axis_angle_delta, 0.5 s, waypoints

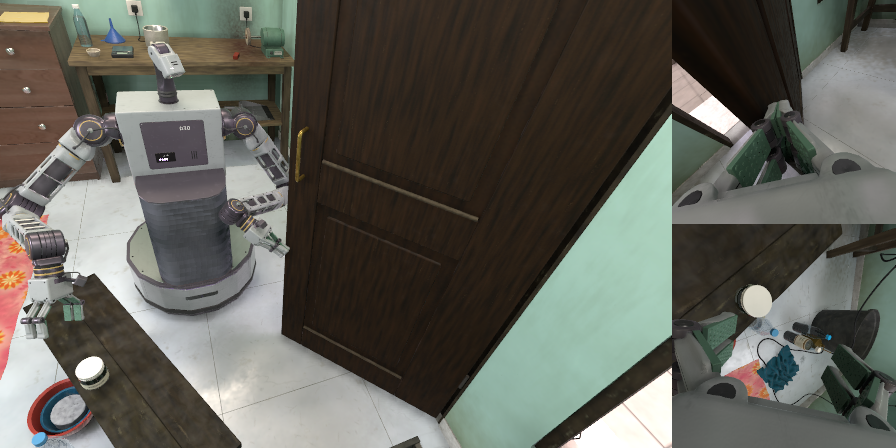R 664 -369 619, 57 -6 -82, 73 -41 54, 112. L 496 304 584, 52 68 -53, 80 -61 0, 0. Camera 1437 15 1562, -68 36 -64, 37 92 12

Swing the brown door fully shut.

right position: 0.0 0.0 0.0
left position: -6.7 8.8 -5.7; rotation: -0.76 0.53 0.37 11.2; gripper: 0.0
